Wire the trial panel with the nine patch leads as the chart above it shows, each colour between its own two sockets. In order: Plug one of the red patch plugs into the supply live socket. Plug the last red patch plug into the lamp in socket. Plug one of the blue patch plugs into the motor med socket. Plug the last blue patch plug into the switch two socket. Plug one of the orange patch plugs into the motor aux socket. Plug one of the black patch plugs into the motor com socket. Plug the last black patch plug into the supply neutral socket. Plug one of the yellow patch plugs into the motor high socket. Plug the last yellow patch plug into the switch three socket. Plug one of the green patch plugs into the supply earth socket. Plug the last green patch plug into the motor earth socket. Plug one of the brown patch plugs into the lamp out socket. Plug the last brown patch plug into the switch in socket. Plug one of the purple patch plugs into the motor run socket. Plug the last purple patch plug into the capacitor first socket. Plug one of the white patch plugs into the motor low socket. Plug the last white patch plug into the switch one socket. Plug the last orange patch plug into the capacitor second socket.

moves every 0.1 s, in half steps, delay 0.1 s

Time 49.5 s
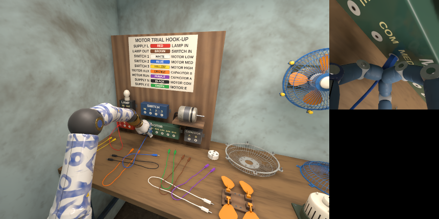C519 R476614473534573560593465489000t500490632i504502629m492506634e442544359

hold
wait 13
R508502509t500520484i481489480m526484471
R506502502t500510491i491495491m515490484
R504502499t500499498i504502501m500498496
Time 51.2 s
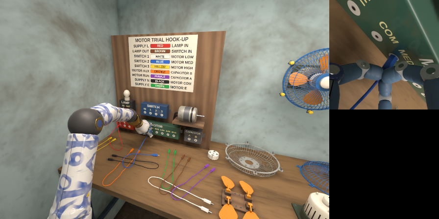C519 R476614473534572560593465489000t500490632i504502629m492506634e442544358

R504502499500502500500t500494500i509505503m494502499
R503500499m493502500
R499494496t500495502i507505504m493503501
R495484484500502500500t500498501i505503503m497501501
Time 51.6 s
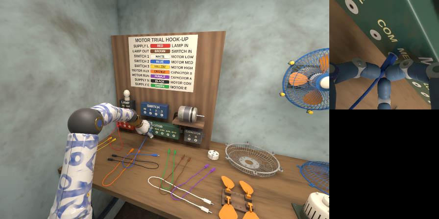C519 R476614473534572560593465488012t500485632i511506631m487507632e442544358

R489470469500506500500i502501501
R487460458497514501500m501500500
R486458449497526503500t500498500i502501500m499501500
R488462443494540504500t500497500i503502500m498502500
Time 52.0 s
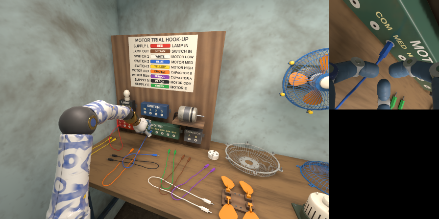C519 R474607466538573557592466482016t500484633i514508633m486508633e440541353

R488470441494552506500
R493482445494560506500
R497494448494564506500
R499508453493564508500
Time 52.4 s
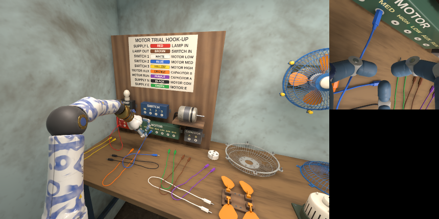C519 R473602454551576540583468454022t500481633i516509633m484510633e435540349

R500518456495564509500
R503530459495560509500
R506542464497554508500
R512550470498544506500
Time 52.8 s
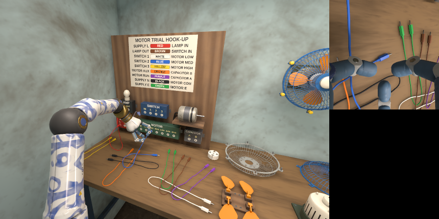C519 R473607443558581509553471421022t500481633i517510633m484510633e431543356

R515554475499534504500
R516550484499520504500
R515540493499510502500
R510522497
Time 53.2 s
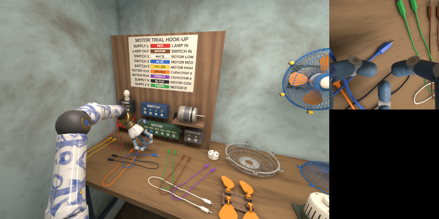C519 R476618438556583496536472411022t500481633i517510633m484510633e430547361

hold
R500500500
R500500500
R502502501
R508508501
R516518501500502500500
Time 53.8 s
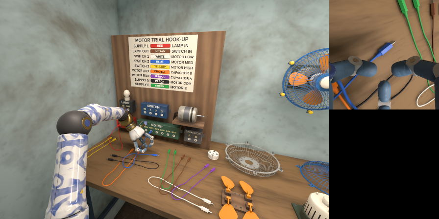C519 R477620438556583496535472411022t500481633i517510633m484510633e430548362

R522528503
R525532502
R523532501
R519530500500502500500
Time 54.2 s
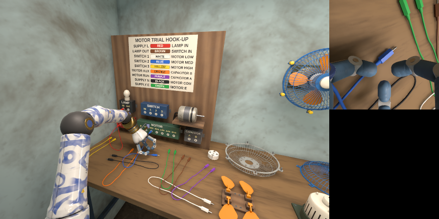C519 R481624438556583495534472411022t500481633i517510633m484510633e431550365

R513526500
R509522499
R504516499
R502512501
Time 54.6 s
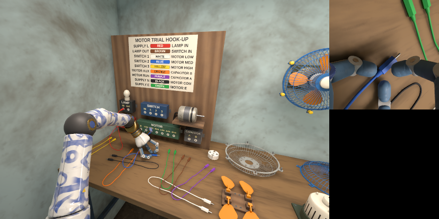C519 R485631438556583494533471410022t500481633i517510633m484510633e432551367

hold
Rt500503501i497498500m502498500
Rt500505501i495497500m504497500
Rm504496500
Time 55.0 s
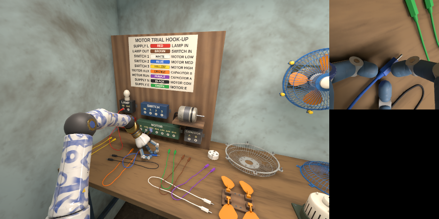C519 R485632439555583495534473410019t500483632i516509633m485510633e432551367

Rt500505500i495497500m504496500
Rt500504500i495497500m504496500
Rt500504500i499500500m504497500
Rt500499500m504497500
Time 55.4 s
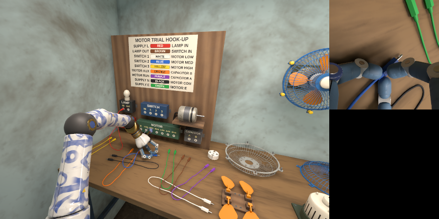C519 R485632439556583495534472410009t500488633i512506633m490507633e432552367

Rt500501499i497499498m502498498
Rt500502498i494497496m504497496
Rt500503498i493497496
Ri495497497
R503502499i497498499
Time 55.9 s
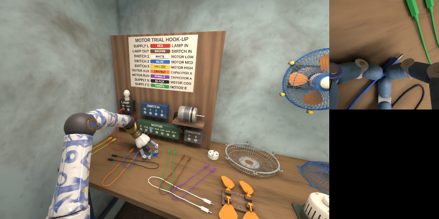C519 R485632439556583495534472410006t500489632i510506631m491506632e432552367

R503500499i499499501
R503494499
R502488501
R500480500i501500502m503497498
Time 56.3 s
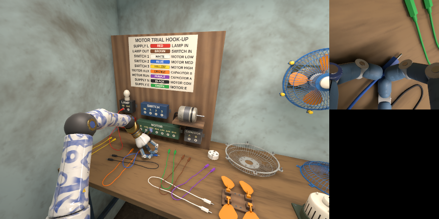C519 R485631438556583495534472410005t500489632i509505631m491506632e432552367

R500472500i500500501
R500464500t500501499i499500499m501497498
R500462500m501497498
R501474498
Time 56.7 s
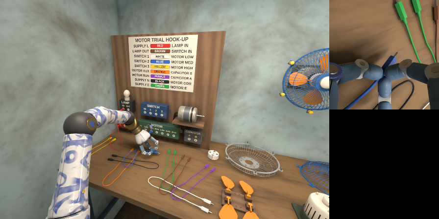C519 R485626439556583495534472410005t500489632i509505632m492506632e432550366

Rt500502499m503498498
hold
hold
R503478497500498500500t500503499i498499500
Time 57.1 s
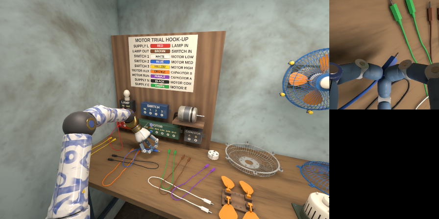C519 R485623438556583495534472410004t500489632i508505631m491505632e432549365

R510456491500496500500t500503498i497498499m505497497
R523444476500490500500t500504498i497498498
R537446466500484500500i497498498m505496496
R550446454500480500500t500504498m505496496
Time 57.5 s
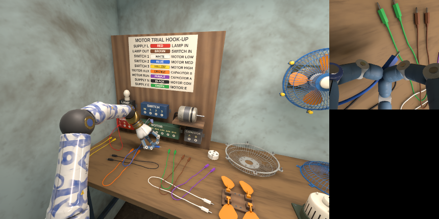C519 R488614435556583498539472412002t500490632i506503630m492506632e434546360

R559450444500474500500i499499500m504496497
R567452434500470500500i498499499m505496496
R572456432500470500500
R575458430498468499500t500505497i497498498m506495495
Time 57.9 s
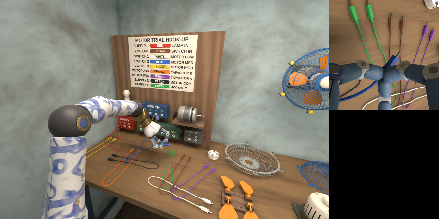C519 R502603423555583509555472421002t500490632i506503630m492506632e440537344

R577460429498468499500i496498498m507495495
R578460432500466500500t500506496i495498497m508494494
R572462444500466500500t500505497i496498498m507495495
R536466487501468498500t500506496m508494494
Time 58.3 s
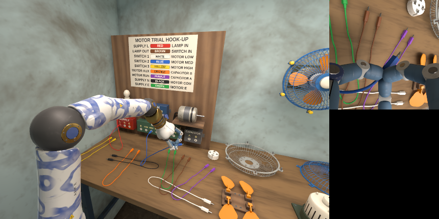C519 R518594410551583522573472437001t500490632i506503630m492506633e446532326

R494472536501472496500t500505497m507495495
R455476563502472494500i497499499m506495495
R431476567504470493500
R420472566506468494500
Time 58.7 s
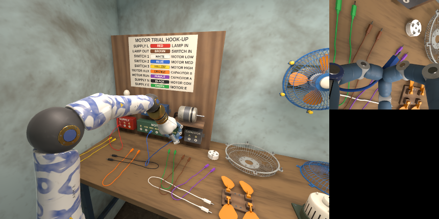C519 R517589416548582533583471452001t500490633i506503630m492506633e446532324

R418472567506466494500
R420476566506464494500
R422478566508466494500
R425478572508466494500t500506496i496498497m507494494
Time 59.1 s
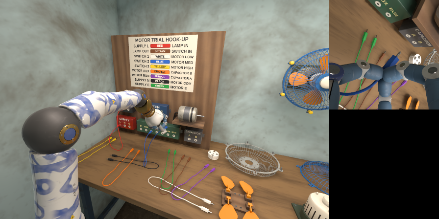C519 R499583430542577547591468472001t500490633i506503630m492506633e445532323

R430480575508466496500i495497497m508494494
R440486577508470496500m509494493
R455494576507476498500
R474502571505482498500t500507496
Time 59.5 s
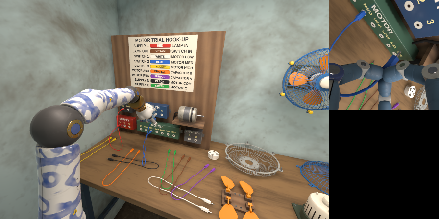C519 R484579446532573560594465492001t500490633i506503630m492506633e443533329

R490508566504486499500
R502512556
R509512541503496499500
R505506523503498499500t500506496m508494494
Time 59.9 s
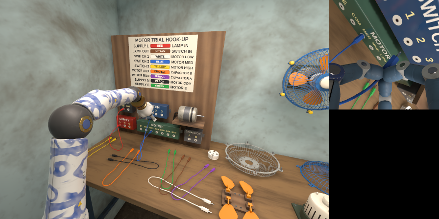C519 R481581461526572565594465501001t500491633i506503630m492506633e443536341

Rt500505497i497498498m507495495
hold
hold
hold
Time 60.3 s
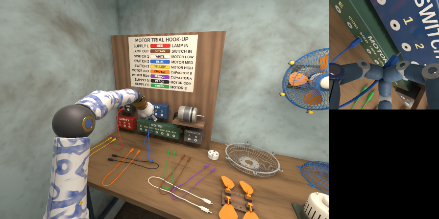C519 R481582463526571565593464501001t500491633i506503630m492506633e443537343

hold
hold
hold
hold
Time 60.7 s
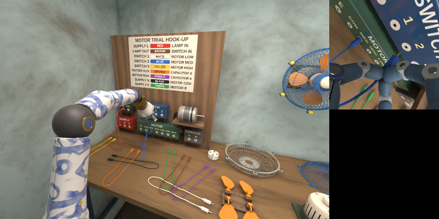C519 R481582463526571565593464501001t500491633i506503630m492506633e443537343

hold
hold
hold
hold
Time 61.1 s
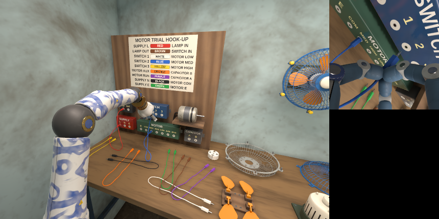C519 R481582463526571565593464501001t500491633i506503630m492506633e443537343

hold
hold
hold
hold
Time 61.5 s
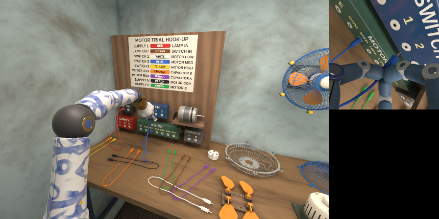C519 R481582463526571565593464501001t500491633i506503630m492506633e443537343

hold
hold
hold
hold
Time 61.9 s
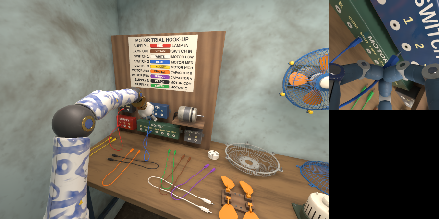C519 R481582463526571565593464501001t500491633i506503630m492506633e443537343

hold
R502498505495504502500
R505496510492508506500
R504498512490510505500
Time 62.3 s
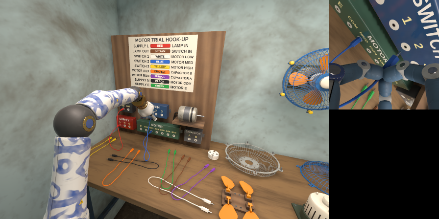C519 R481581464526573563594466500001t500491633i506503630m492506633e443537344

R503496510490510503500
R503498510495506502500
R503500510
R504498508
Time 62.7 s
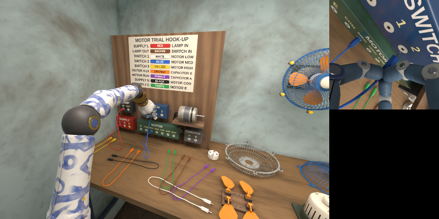C519 R482581466528577558595468497001t500491633i506503630m492506633e443540351

R503498510
R503500510
R503500510
R504500508
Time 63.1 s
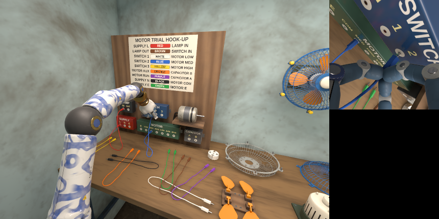C519 R483581468528577558595468497001t500491633i506503630m492506633e443541353

R504500508t500506496i496498498m508494494
Ri495497497m509494493
Rt500507495i494497496m509493492
R503502503
